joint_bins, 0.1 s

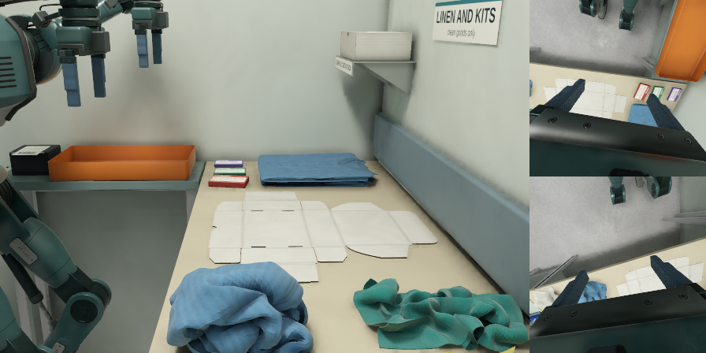R joints 118 52 -94 117 -66 98 -113, 367 -197 329, 0 0 -100, 0 100 0, 110. L joints 124 37 -97 104 -60 97 -112, 396 130 370, 0 0 -100, 0 100 0, 110. Torso joints 413. Base. Camera 752 -1121 455, -6 96 -28, 100 6 0

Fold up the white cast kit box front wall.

128 128 128 128 128 128 128 255 128 128 128 128 128 128 128 255 128 137 125 129
